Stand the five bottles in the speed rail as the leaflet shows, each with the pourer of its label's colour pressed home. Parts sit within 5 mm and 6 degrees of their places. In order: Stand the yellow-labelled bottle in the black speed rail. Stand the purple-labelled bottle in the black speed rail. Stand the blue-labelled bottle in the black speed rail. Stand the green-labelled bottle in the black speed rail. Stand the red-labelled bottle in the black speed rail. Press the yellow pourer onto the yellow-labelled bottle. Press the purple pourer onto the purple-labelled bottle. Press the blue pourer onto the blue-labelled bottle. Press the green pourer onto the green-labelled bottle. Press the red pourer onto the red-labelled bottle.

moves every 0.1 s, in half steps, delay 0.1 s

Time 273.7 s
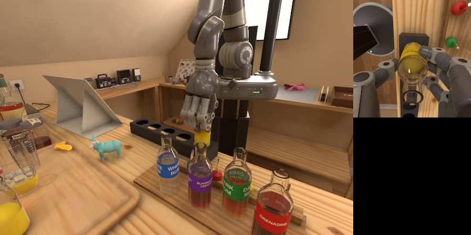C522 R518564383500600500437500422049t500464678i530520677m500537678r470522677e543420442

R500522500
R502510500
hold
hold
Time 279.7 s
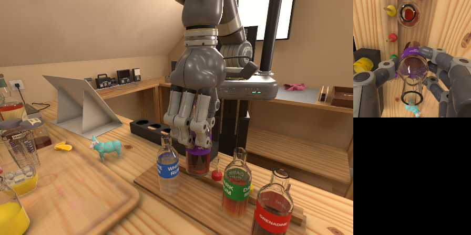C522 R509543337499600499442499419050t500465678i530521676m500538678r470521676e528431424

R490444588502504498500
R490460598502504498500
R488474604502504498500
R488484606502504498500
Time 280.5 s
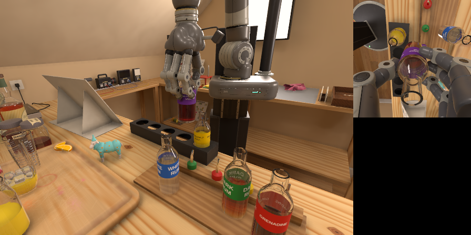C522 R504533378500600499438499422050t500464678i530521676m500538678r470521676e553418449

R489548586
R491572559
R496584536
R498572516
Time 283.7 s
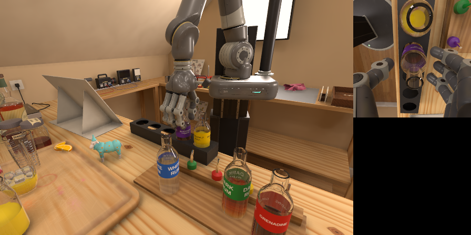C522 R502560395500600500437499423086t500448677i530548678m500557679r470551678e545419449

R492412463t500498499m500496499
R488422446m500494500r500499500
R484440427500498498500
R481460412500496498500
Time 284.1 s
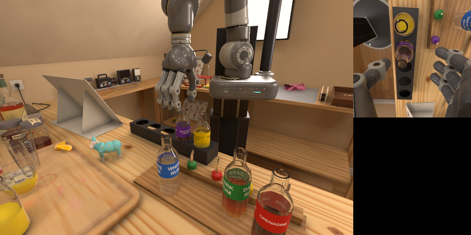C522 R500544386499600500437499422084t500446676i530552678m500553678r470552678e551418450

R479482405m500499500
R478496400500496500500
R480506401500496500500e421534451
R481514403500496500500
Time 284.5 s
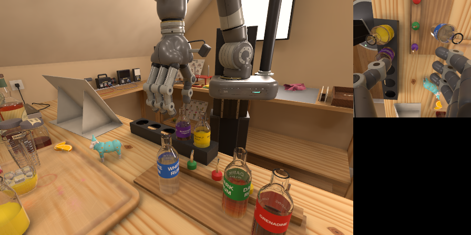C522 R495540365500600500439501421082t500446676i530552678m500551678r470551678e538422442

R480518407498496502500
R481518412
R487516431i500499500
R490512453
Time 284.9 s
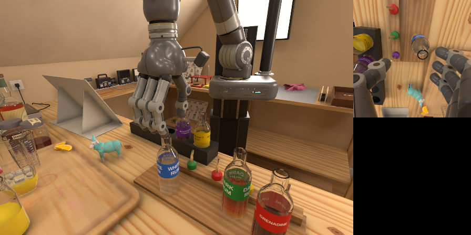C522 R491544345500600501441501419082t500446676i530552678m500551678r470551678e523431429

R495504478
hold
hold
R500500500
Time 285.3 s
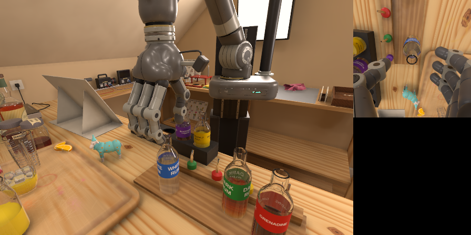C522 R490545341500600500441500419082t500446676i530551678m500551678r470551678e521434425

R498504500t500504500i500496500m500496500r500496500
R500518500t500505500i500495500m500495500r500495500
R502538502t500505500i500495500m500495500r500495500
R500558500t500502500i500499500m500499500r500499500
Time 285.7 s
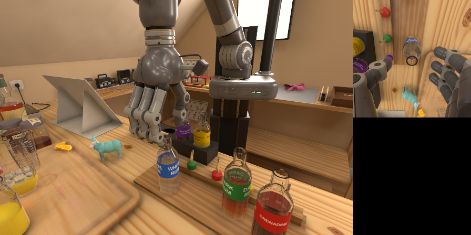C522 R490549341500600500441500419074t500450676i530547678m500547678r470547678e520435424

R500570500t500507500i500496500m500496500r500496500e471524481
R500574500t500502500i500499500m500499500r500499500
R500566500t500506500i500496500m500496500r500496500
R502550500t500499500i500501500m500500499r500501500
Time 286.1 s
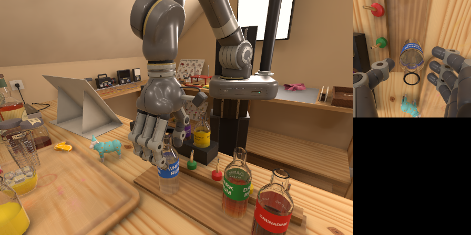C522 R490565340500600500441500419068t500453676i530545678m500545678r470545678e514441419

R502534500i500501500r500501500
R500516502i500501500m500501500r500501500
hold
R500500500
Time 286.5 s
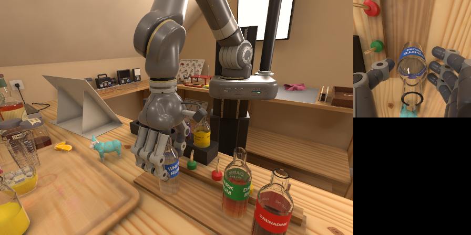C522 R490570341500600500441500419069t500453676i530545678m500545678r470545678e513442418

hold
hold
hold
Rt500513501i500493501m500493501r500492501
R500498500t500515500i500488499m500488499r500488499
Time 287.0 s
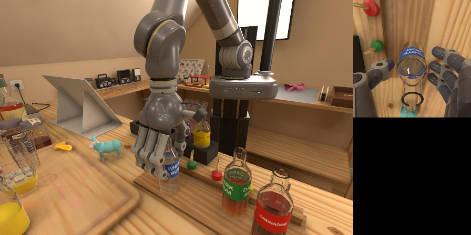C522 R490570341500600500441500419066t500454676i530544678m500544678r470544678e513442418

Rt500515499i500488498m500488498r500488498
Rt500516499i500488498m500488498r500488498
Rt500515498i500490499m500488498r500490499
Ri500491499r500491499
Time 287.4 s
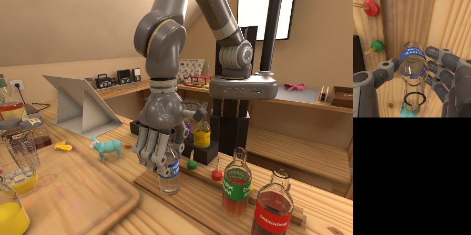C522 R490570341500600500441500419050t500465677i530531677m500538678r470531677e513442418

Ri500491499m500486497r500491499
Ri500492499r500491499
Ri500492499
Ri500491499
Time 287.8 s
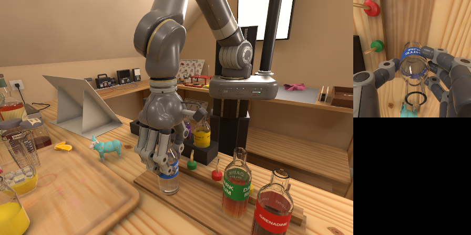C522 R490569341500600500441500419050t500465677i530522676m500538678r470524677e513442418

hold
hold
R500476500
R499448504
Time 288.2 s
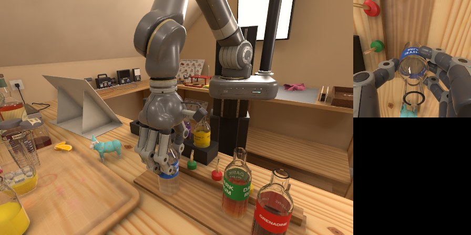C522 R490569341500600500441500419050t500465677i530520677m500538678r470523677e513442418

R498424518
R500414537
R497420559
R495434575
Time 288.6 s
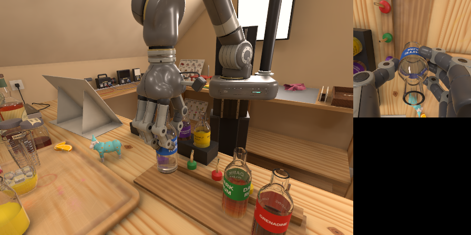C522 R490551348499600499441499419050t500464678i530520677m500537678r470523677e521432429

R493444585502502498500
R494452591502504498500e547464564
R493460595
R492464597502504498500
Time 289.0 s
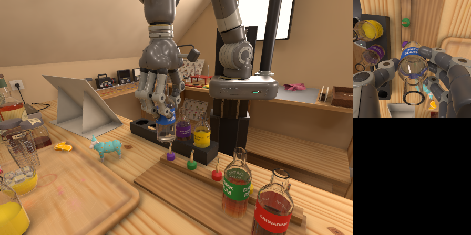C522 R488541365500600499440499420050t500464678i530520677m500537678r470523677e530425440

R494468597
R494474599502504498500
R494480599
R494490599
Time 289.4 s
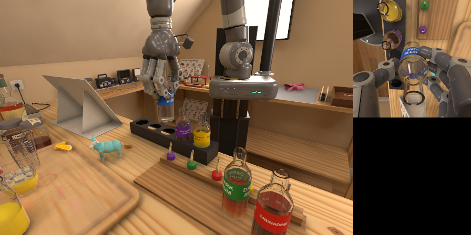C522 R487535387500600499437500422050t500464678i530520677m500537678r470523677e545419450

R494516591502502500500
R494546579
R494570554
R497580530
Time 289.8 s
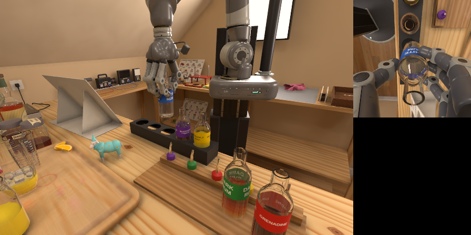C522 R486541406500600500437500423050t500464678i530520677m500537678r470523677e554417453

R499568512
R502548502500500500500
R502522498
hold
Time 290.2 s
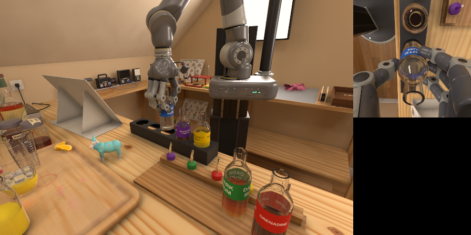C522 R486555408500600500437500423050t500464678i530520677m500537678r470523677e543419452

hold
hold
hold
R500510500
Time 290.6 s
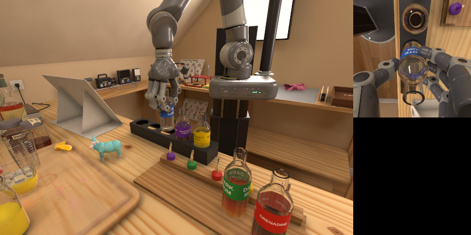C522 R486555408500600500437500423050t500464678i530520677m500537678r470523677e543419452

R502520500
R500528500
R500534500
R500542500e457512498
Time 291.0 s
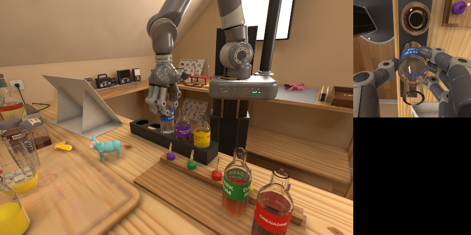C522 R486561408500600500437500423050t500464678i530520677m500537678r470523677e540420452

R500546498
R500536500
R502522500
R502510500
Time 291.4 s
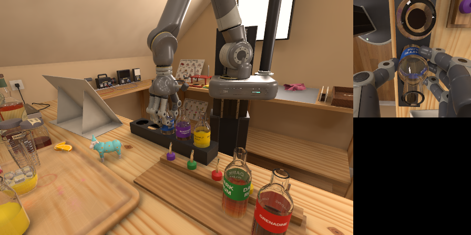C522 R486570408500600500437500423050t500464678i530520677m500537678r470523677e530423450

hold
hold
Rt500507499i500497499m500494499r500497499
Rt500501500i500500501m500500501r500500501
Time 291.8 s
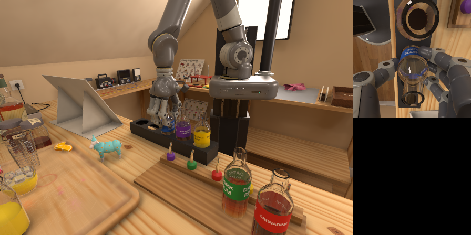C522 R486570408500600500437500423050t500464678i530520677m500537678r470523677e529423450

R500500500t500499500i500502500m500502500r500502500
R500498500t500497500i500503500m500503500r500503500
R500498500t500496500i500504500m500504500r500504500
R500492500t500493499i500512500m500507500r500512500
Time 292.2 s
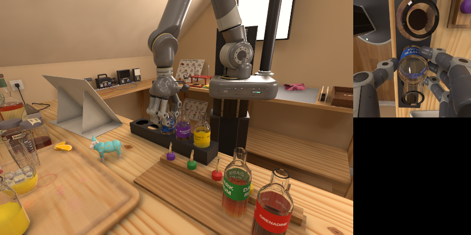C522 R486570408500600500437500423055t500462678i530522677m500540678r470525677e530423450

R500470500t500487499i500523501m500515500r500520501
R503444497t500486499i500526501m500517500r500522501
R510422484500502500500t500490499m500510500r500516501
R521412464500504500500m500502499r500509500
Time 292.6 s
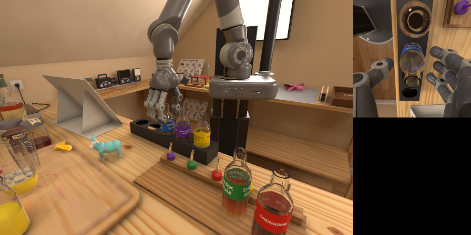C522 R486561407500600500436500423082t500450677i530546678m500555679r470546678e536421452

R532422440500510498500t500498499m500496499
R543442422500518498500m500495500
R545460410500524498500m500497500
R550474407500526498500
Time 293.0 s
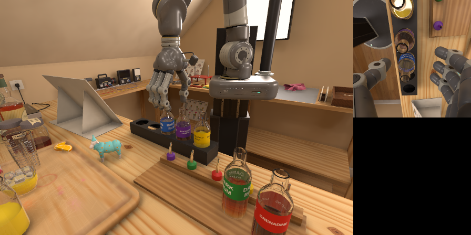C522 R495545390500600500427500432082t500447676i530551678m500552678r470551678e549418450

R551486405500528498500
R553492403500530500500
R553500403498532500500
R553504403498534500500
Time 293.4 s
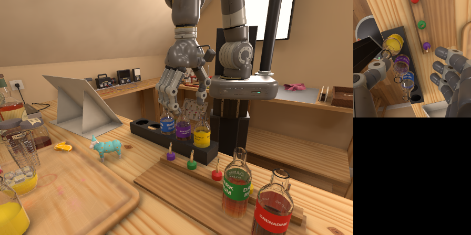C522 R506543372500600501415500448082t500446676i530551678m500552678r470551678e545419446

R551504403498532500500e460522452
R551504403498530500500
R551504405498528500500
R553506403498526500500
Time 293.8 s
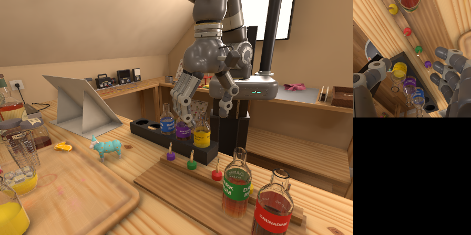C522 R517543350500600501404500471082t500446676i530551678m500552678r470551678e537424434

R552506405498520500500
R549504411498514502500
R539502429498508502500
R528502451
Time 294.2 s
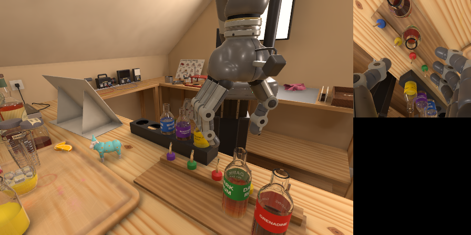C522 R528545329500600501401500485082t500446676i530551678m500552678r470551678e534431419

R512502476
hold
hold
hold
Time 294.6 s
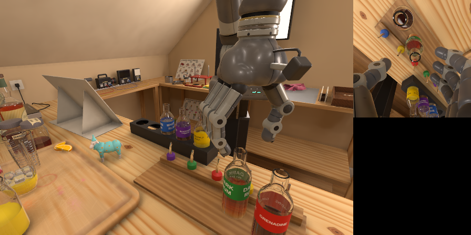C522 R530545325500600500401500485082t500446676i530551678m500552678r470551678e534433414

R497518495t500504500i500496500m500496500r500496500
R492538490t500505500i500495500m500495500r500495500e480520481
R492558490t500505500i500495500m500495500r500495500
R492570492t500502500i500499500m500499500r500499500
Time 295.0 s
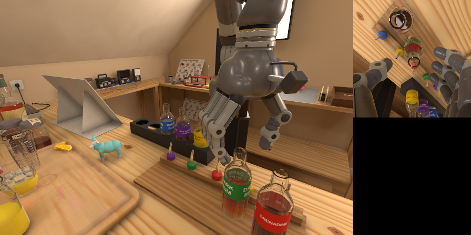C522 R529551323500600500401500485076t500449676i530548678m500548678r470548678e532436412

R497572497500500500500t500507500i500496500m500496500r500496500
R500568500t500502500i500499500m500499500r500499500
R500552500t500506500i500496500m500496500r500496500
R500534500t500499500i500501500m500499500r500500499
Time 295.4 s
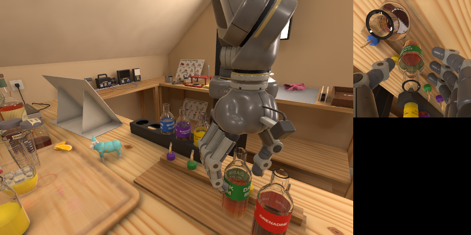C522 R529567322500600501401500485068t500454676i530545678m500546678r470545678e528443404

R502516500i500501500m500499500r500501500
Ri500501500m500501500r500501500
Rt500498500
hold
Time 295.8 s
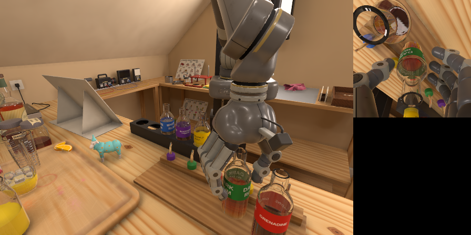C522 R529570322500600500401500485069t500453676i530545678m500545678r470545678e528444403

Rt500512500i500491500m500491500r500491500
Rt500511502i500495502m500495502r500495502
Rt500515499i500488498m500488498r500488498
Rt500515499i500488498m500488498r500488498
Rt500517497i500488498m500488498r500488498
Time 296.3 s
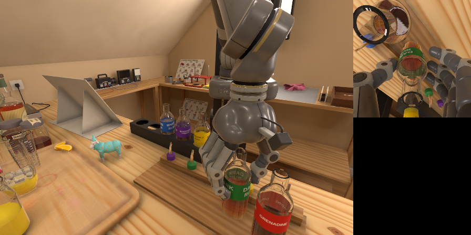C522 R529569322500600500401500485051t500463677i530536678m500537678r470536678e528443403

Rt500517497i500490499m500488498r500491499
Rt500517497i500491499r500491499
Rt500517496i500491498r500491499
Rt500517496i500490498r500491498
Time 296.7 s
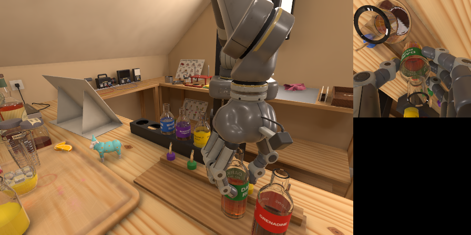C522 R529569323500600500401500485049t500468677i530525677m500540679r470526677e528443403

Ri500490497m500486497
hold
hold
R498476500
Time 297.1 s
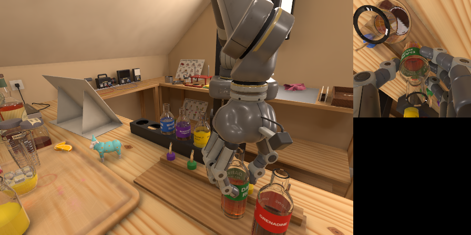C522 R529569323500600500401500485049t500467677i530522676m500539679r470524677e528443403

R497448503
R493420513e507466541
R486408527500498500500
R471412545500494500500
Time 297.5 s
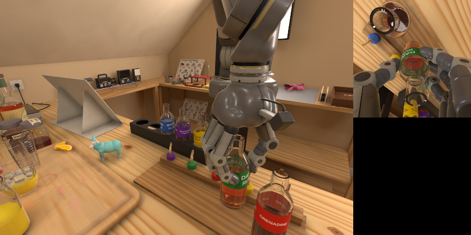C522 R528557324500600500401500484049t500467677i530522676m500539679r470524677e530436412

R464424559500490498500
R459436571502488498500
R456446576502484500500
R451454579502482500500
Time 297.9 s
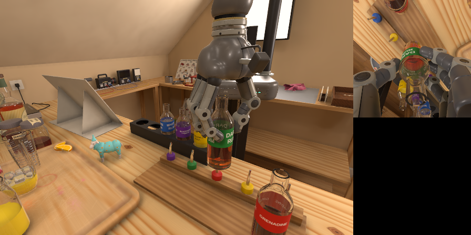C522 R521542336500600500402500478049t500467677i530522676m500539679r470524677e533429424

R450460583502480498500
R450466585502478498500
R448468584502476500500
R447472586502476500500
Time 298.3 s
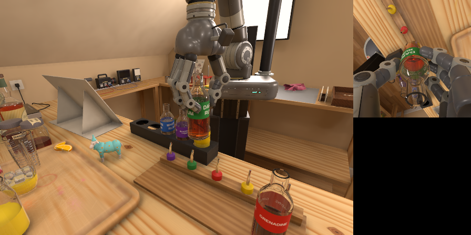C522 R508533357500600500408500461049t500467677i530522676m500539679r470524677e542421442

R447474586502476500500
R447478586502474500500
R449480587502474500500
R447480586502476500500
